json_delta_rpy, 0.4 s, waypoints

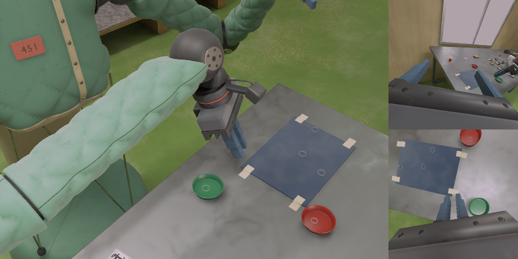R 637 141 888, 32 22 -92, 55 -84 -1, 14. L 538 520 1023, 93 -35 -11, -36 -93 -2, 110. Camera 1034 -293 1501, -55 46 -70, 64 77 -1

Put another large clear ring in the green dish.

{"right": {"position": {"x": -2.9, "y": -66.8, "z": -16.3}, "rotation": {"roll": -0.3, "pitch": -0.2, "yaw": -4.7}, "grip": 0.11}, "left": {"position": {"x": 0.4, "y": 0.0, "z": -0.3}}}
